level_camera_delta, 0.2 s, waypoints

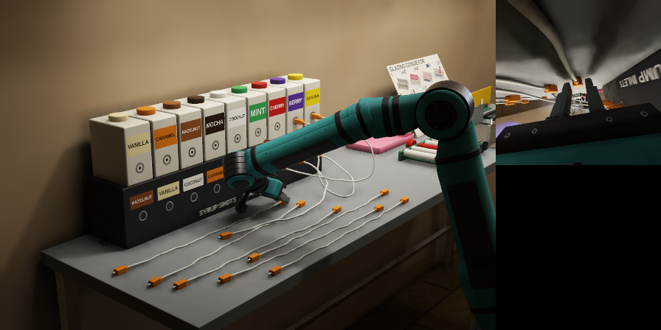R 86 680 1855, 52 59 62, -76 0 65, 25. Camera 700, 0 30 95, 100 2 0

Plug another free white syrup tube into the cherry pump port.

R501501500500500500475
